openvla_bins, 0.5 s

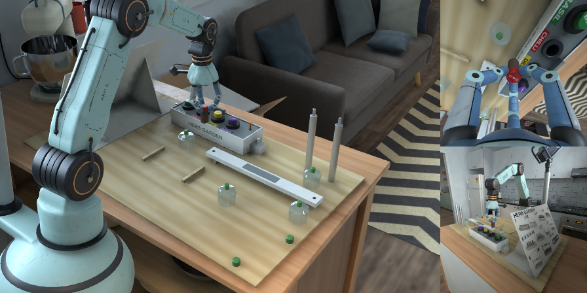R -50 -126 1569, 2 84 55, 65 -43 63, 21, tips 0 -18 146, 16 9 147, -16 9 146. Base. Camera 889, 0 -84 -54

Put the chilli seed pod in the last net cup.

120 90 186 128 128 128 11 128 128 128 128 128 128 128 128 128 128 128 128
